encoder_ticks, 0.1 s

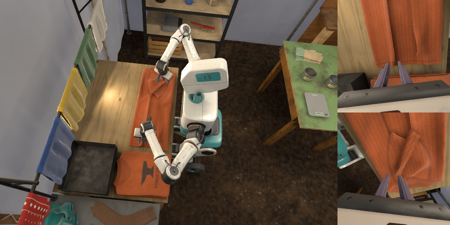R joints 141 51 -125 133 -60 92 9, 278 -264 867, -13 -24 -96, 87 -50 0, 31. L joints 132 59 -117 126 -76 83 -27, 382 247 861, 14 1 -99, -99 -1 -14, 31. Torso joints 198. Base. Camera 239 747 2304, -1 -46 -89, -99 -9 6
3653,2627,630,3561,1365,3094,2146,31,3547,2723,712,3487,1187,2988,1738,31,198,0,0,2048

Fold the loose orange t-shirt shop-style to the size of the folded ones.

3645,2632,640,3561,1357,3095,2100,31,3544,2725,713,3479,1193,2990,1722,28,198,0,0,2048
